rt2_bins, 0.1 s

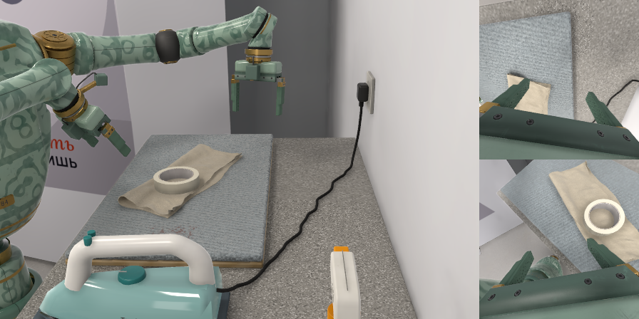R 301 195 124, 1 57 -82, 100 -1 1, 105. L 444 564 140, 3 -14 -99, 97 24 0, 110. Camera 1250 -504 527, -59 72 -37, 78 62 -4

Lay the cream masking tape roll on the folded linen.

0 122 124 130 128 128 127 0 128 128 128 128 128 128 1
